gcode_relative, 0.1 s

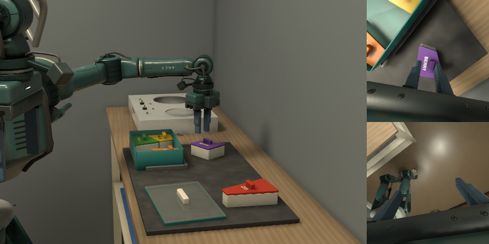R 291 -442 334, 0 0 -100, 0 -100 0, 110. L 453 557 104, -1 -1 -100, 65 76 -1, 27. Base. Camera 643 -1170 603, -14 95 -26, 99 15 0

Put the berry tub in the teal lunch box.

T2 G91 G1 X3.8 Y0.0 Z0.5 A0.1 B-0.1 C0.4 S27.2
